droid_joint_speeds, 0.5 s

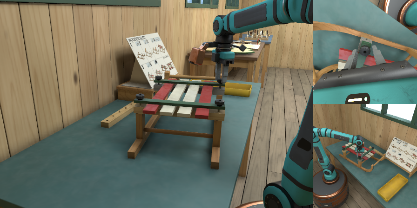R joints 55 -12 114 0 78 -88, 331 -378 200, 0 0 -100, -55 83 0, 44. Camera 275 813 482, 27 -91 -33, -96 -28 0

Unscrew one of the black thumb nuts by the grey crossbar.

[0.00, 0.00, 0.00, 0.00, 0.00, 0.60, 0.60]
